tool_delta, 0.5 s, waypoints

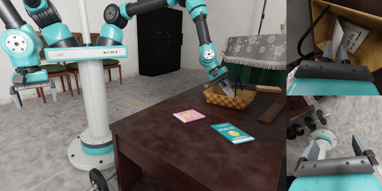R -379 172 489, 0 100 1, -84 0 -54, 94. L 449 232 780, 48 77 -42, -57 64 51, 19. Camera 822, -1 32 95, 100 4 0

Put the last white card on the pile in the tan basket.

R500500500 L500500500500500500551
